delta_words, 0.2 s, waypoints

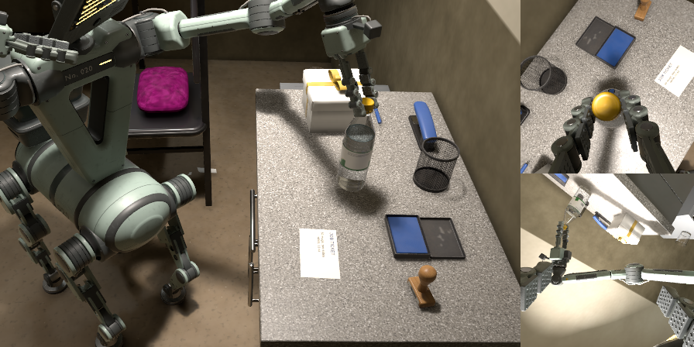R -330 523 924, 89 35 29, -41 32 86, 116. L 228 611 920, 35 88 -34, -69 -1 -72, 29. Camera 1704, 2 66 75, 100 -4 0

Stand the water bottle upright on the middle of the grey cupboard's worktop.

R right 0 L right 29 down 5 away 13 ccw 4 close 10
